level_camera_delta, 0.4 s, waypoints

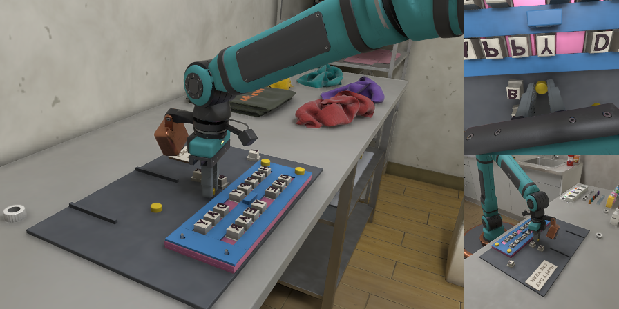R -31 412 769, 0 100 0, -31 0 -95, 21. Camera 437, 1 40 92, 100 -4 0

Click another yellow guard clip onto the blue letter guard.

R491457460500504500479
